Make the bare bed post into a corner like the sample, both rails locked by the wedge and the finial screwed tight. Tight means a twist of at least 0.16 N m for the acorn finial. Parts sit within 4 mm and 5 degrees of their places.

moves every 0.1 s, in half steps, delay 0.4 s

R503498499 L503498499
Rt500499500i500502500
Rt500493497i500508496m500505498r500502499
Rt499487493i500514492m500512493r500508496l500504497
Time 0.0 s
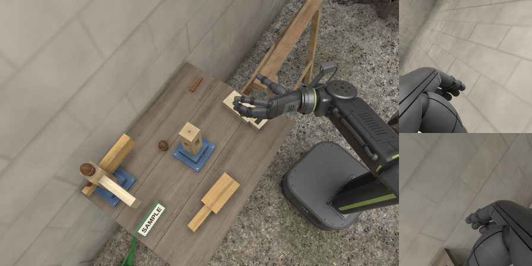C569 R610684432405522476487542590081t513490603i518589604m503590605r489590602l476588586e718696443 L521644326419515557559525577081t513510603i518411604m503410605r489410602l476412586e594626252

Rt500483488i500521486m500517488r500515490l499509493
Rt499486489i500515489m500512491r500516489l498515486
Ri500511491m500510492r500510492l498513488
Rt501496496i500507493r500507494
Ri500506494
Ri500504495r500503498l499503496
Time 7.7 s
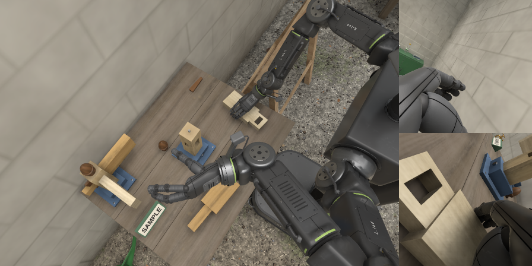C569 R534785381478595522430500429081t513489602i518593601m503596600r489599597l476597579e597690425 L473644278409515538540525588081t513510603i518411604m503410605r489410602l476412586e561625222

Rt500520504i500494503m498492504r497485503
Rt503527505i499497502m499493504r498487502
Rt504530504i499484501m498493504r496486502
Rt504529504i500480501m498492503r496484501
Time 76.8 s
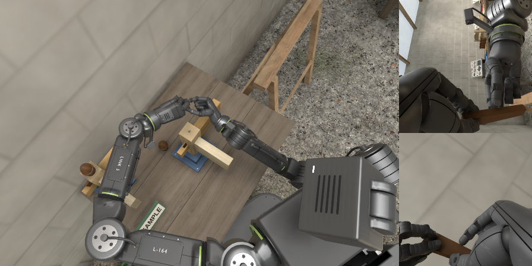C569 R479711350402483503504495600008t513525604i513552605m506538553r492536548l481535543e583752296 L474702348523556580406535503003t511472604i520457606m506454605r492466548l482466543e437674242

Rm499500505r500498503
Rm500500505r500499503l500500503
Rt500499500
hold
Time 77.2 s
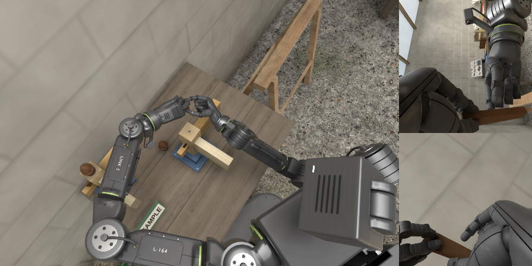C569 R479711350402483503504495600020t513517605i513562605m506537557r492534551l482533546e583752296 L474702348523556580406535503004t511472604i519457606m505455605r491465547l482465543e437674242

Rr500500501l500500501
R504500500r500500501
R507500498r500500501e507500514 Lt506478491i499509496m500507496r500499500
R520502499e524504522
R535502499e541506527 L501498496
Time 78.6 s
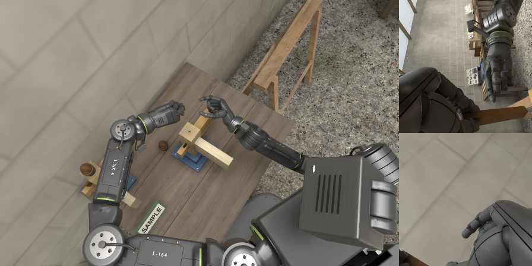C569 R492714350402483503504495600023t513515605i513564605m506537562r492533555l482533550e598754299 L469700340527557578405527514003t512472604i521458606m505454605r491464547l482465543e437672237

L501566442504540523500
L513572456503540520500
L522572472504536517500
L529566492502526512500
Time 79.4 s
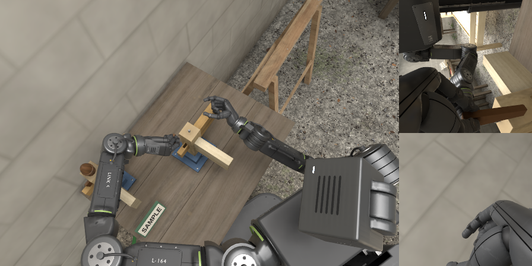C569 R494714350402483503504495600023t513515605i513564605m506537562r492533555l482533550e599754299 L467717320543561566416501554004t513472604i521458606m504455605r491464547l482465543e437675235

hold
hold
hold
L503500503497498497500
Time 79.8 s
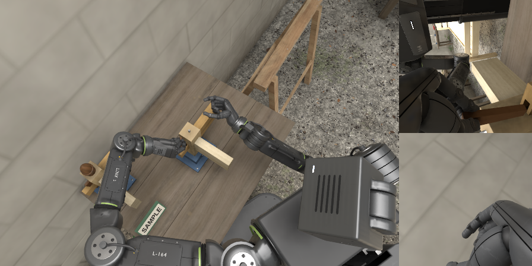C569 R494714350402483503504495600023t513515605i513564605m506537562r492533555l482533550e599754299 L470723321545562564419499558004t513472604i521458606m504455605r491464547l482465543e437676237

L507502505494496493500
L508504507493494491500
L510504508493492491500
L510504508493492491500
L508504507492494493500
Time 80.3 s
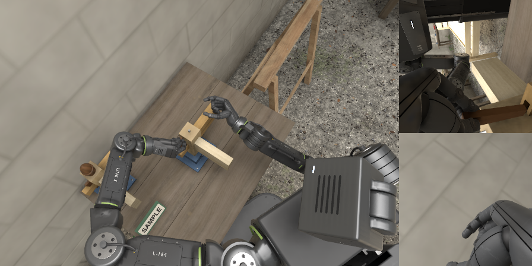C569 R494714350402483503504495600023t513515605i513564605m506537562r492533555l482533550e599754299 L471723322546562564418502557004t513472604i521458606m504455605r491464547l482465543e437676238

L507502505494496493500
hold
hold
hold
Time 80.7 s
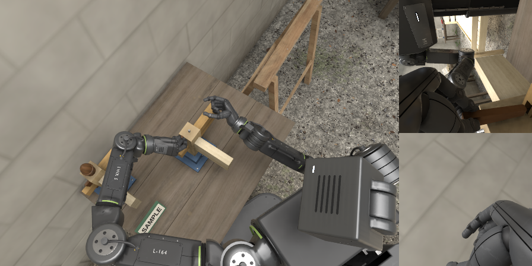C569 R494714350402483503504495600023t513515605i513564605m506537562r492533555l482533550e599754299 L472725323547563562416509553004t513472604i521458606m504455605r491464547l482465543e437677239

Li496509496
L503500497
L503500497502500501500
Lt505477491m501506497
hold
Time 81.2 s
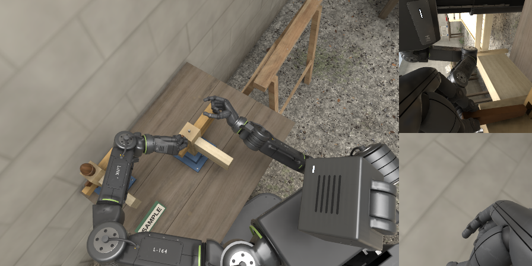C569 R494714350402483503504495600023t513515605i513564605m506537562r492533555l482533550e599754299 L472725324547562562416511553004t513472604i521457606m504455605r491464547l482465543e437678240

L503502499
L504506500
L504510500
L504510500
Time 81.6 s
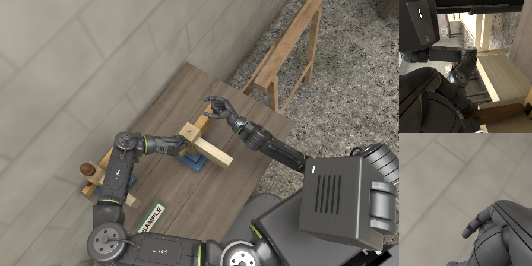C569 R494714350402483503504495600023t513515605i513564605m506537562r492533555l482533550e599754299 L472725323547562563416511553004t513472604i519457606m505455605r491464547l482465543e437678239

L503510499
L503510499
L502512501
L503498499
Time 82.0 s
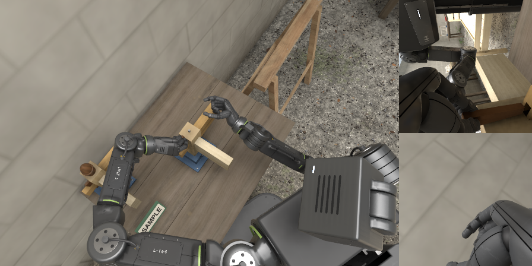C569 R494714350402483503504495600023t513515605i513564605m506537562r492533555l482533550e599754299 L472726323547562563416511553004t513472604i519457606m505455605r491464547l482465543e437679240

hold
hold
hold
hold
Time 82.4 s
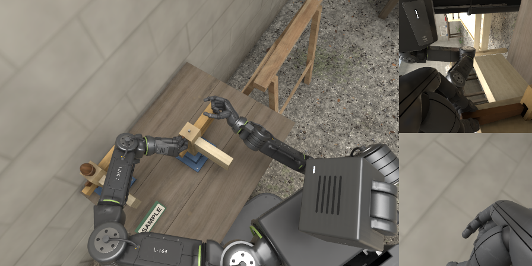C569 R494714349402483503504495600023t513515605i513564605m506537562r492533555l482533550e599754299 L472727323547562563416510553003t511472604i519457606m505455605r491464547l482465543e437679240

hold
L502496501
L499494502
L499490502
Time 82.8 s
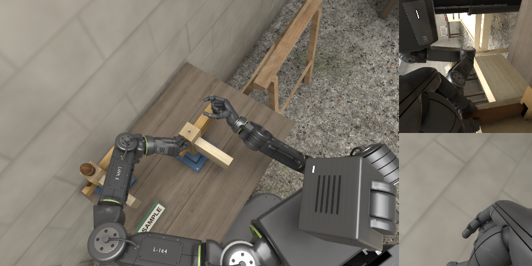C569 R494714350402483503504495600023t513515605i513564605m506537562r492533555l482533550e599754299 L472727323547562563416511553003t512472604i519457606m505455605r491464547l482465543e437679240

L500488500
hold
hold
Li499509496
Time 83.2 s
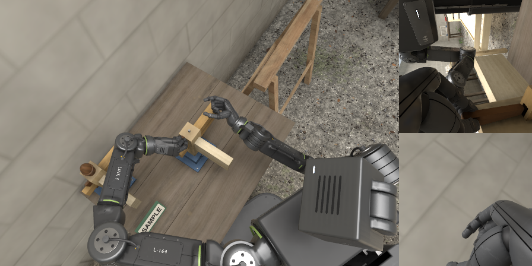C569 R494714350402483503504495600023t513515605i513564605m506537562r492533555l482533550e599754299 L472726323547562563416511553004t512472604i519457606m506455605r491464547l482465543e437679240

hold
hold
L503498499499502502500i497507497m499508497
hold
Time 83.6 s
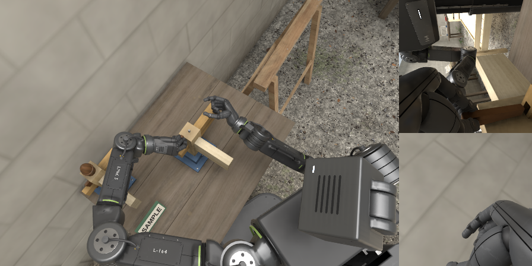C569 R494714349402483503504495600023t513515605i513564605m506537562r492533555l482533550e599754299 L471725323547562563416511553004t512472604i519457606m506455605r491464547l482465543e437678240

L503500499500504504500
L504500500500504504500
L504500500500504504500
L504498500500504504500
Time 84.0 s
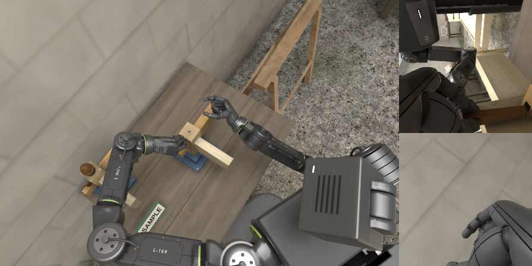C569 R494714350402483503504495600023t513515605i513564605m506537562r492533555l482533550e599754299 L471725323547563562416510553004t512472604i520457606m506455606r491464547l482465543e437678240

L504498500501504503500
hold
L503502499
L503504499
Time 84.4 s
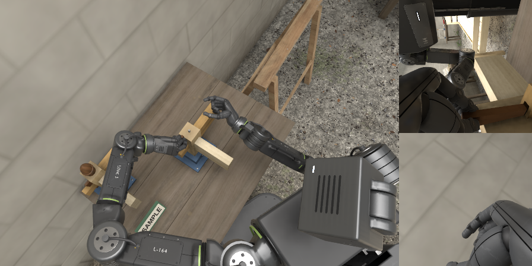C569 R494714350402483503504495600023t513515605i513564605m506537562r492533555l482533550e599754299 L471725323547563561417508555003t512472604i520457606m505455606r491464547l482465543e437678241

L503508499
L504508500
L504510500
L503510499499500502500t507477491m499508495
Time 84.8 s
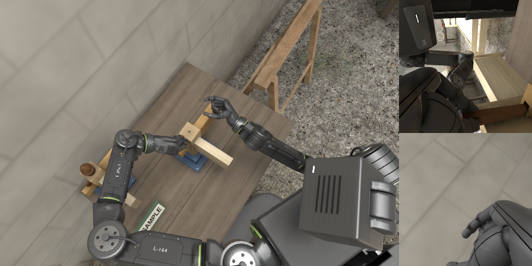C569 R494714350402483503504495600023t513515605i513564605m506537562r492533555l482533550e599754299 L472726323548563561418508556003t512472604i520457606m505455606r491464547l482465543e437678241

L503512499
L503498499
L502496501500500500500
hold
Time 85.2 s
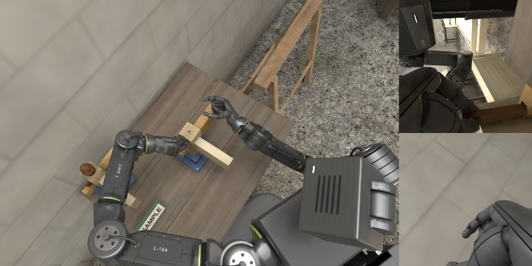C569 R494714349402483503504495600023t513515605i513564605m506537562r492533555l482533550e599754299 L472727323548563561418508556003t512472604i520457606m505455606r491464547l482465543e437678241

hold
hold
hold
L505498498
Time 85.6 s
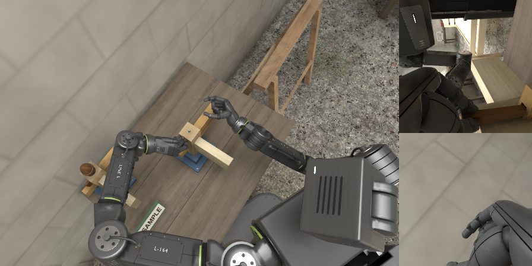C569 R494714350402483503504495600023t513515605i513564605m506537562r492533555l482533550e599754299 L472727323547564561418507556003t512472604i520457606m505455605r491464547l482465543e437678241

L507496498
hold
hold
hold
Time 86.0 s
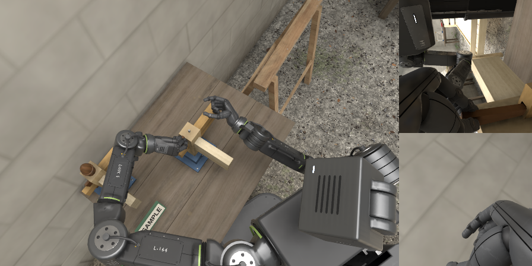C569 R494714349402483503504495600023t513515605i513564605m506537562r492533555l482533550e599754299 L472727323547563561418507556003t512472604i520457606m505455605r491464547l482465543e437678241

hold
L504498500
L504498501
L504500501
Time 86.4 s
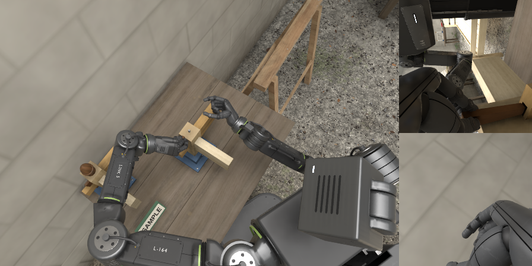C569 R494714350402483503504495600023t513515605i513564605m506537562r492533555l482533550e599754299 L472726323547564561418507556004t513472604i520456606m505455605r491464547l482465543e437678241

L504502501
L504506500
L503508499
L503510499
L503498499
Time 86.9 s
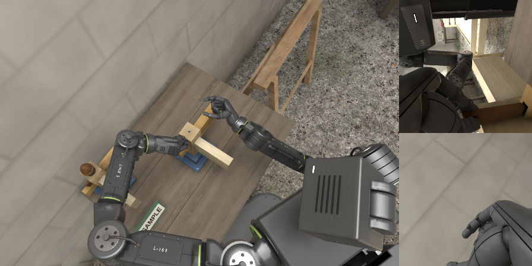C569 R494714350402483503504495600023t513515605i513564605m506537562r492533555l482533550e599754299 L472726324547563561418507556004t513471604i520456606m505455605r491464547l482465543e437678241

hold
hold
hold
hold
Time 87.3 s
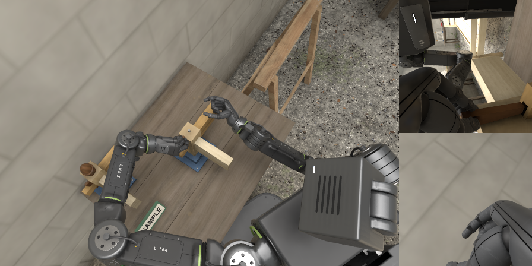C569 R494714349402483503504495600023t513515605i513564605m506537562r492533555l482533550e599754299 L472727323547563561418507556003t512471604i520456606m505455605r491464547l482465543e437679241

hold
L502500501
L499500502
hold
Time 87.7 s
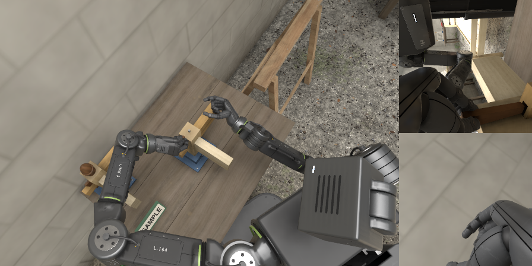C569 R494714350402483503504495600023t513515605i513564605m506537562r492533555l482533550e599754299 L472727324547563561418507556003t513471604i520456606m505455605r491464547l482465543e437678241

L499500502
L499500502
Lt504478491i498510496
hold
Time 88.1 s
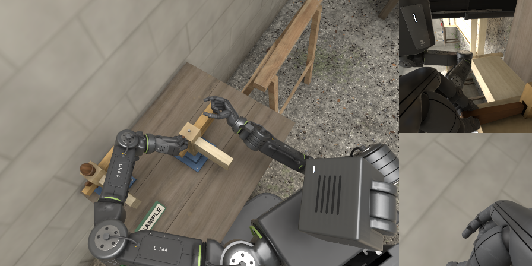C569 R494714350402483503504495600023t513515605i513564605m506537562r492533555l482533550e599754299 L472727324547563561418507556003t514471604i520455606m505455605r491464547l482465543e437678241

L502500501
hold
hold
L502500501
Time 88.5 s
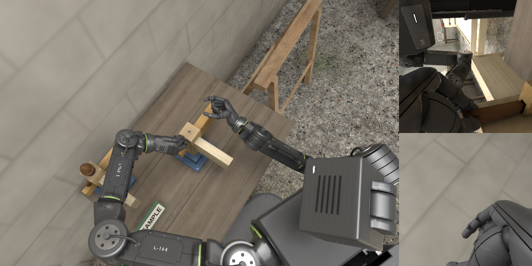C569 R494714350402483503504495600023t513515605i513564605m506537562r492533555l482533550e599754299 L472727324547563561418507556003t513471604i521456606m505455605r491464547l482465543e437679242

hold
L501498503
hold
hold
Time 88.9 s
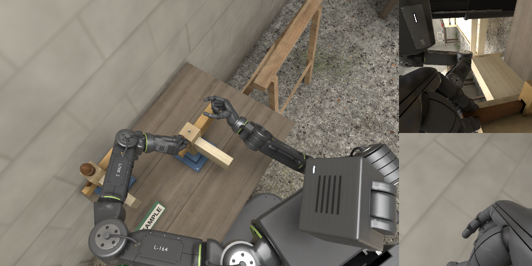C569 R494714350402483503504495600023t513515605i513564605m506537562r492533555l482533550e599754299 L471727324547563561418507556003t513472604i521456606m505455605r491464547l482465543e437679242

L502498501
hold
hold
hold
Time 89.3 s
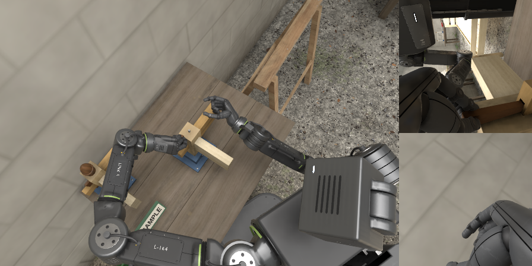C569 R494714350402483503504495600023t513515605i513564605m506537562r492533555l482533550e599754299 L471727325547563561418507556003t514472604i521456606m505455605r491464547l482465543e437679242

L503500499i497509496m500507496
L503502497
L503504497
L503506497
L505506498
L505508498501500503500
L505508498502500505500
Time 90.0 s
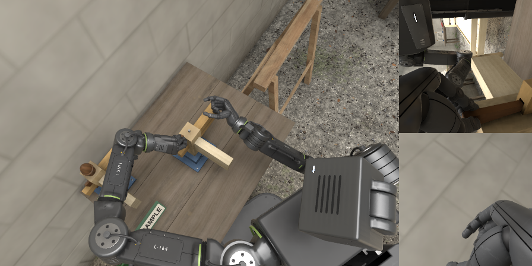C569 R494714350402483503504495600023t513515605i513564605m506537562r492533555l482533550e599754299 L471727324547563561418507556003t514472604i521456606m506455605r491464547l482465543e437679242

L505510498
L504510495502500505500
L504510495503500503500
L503508497503500503500
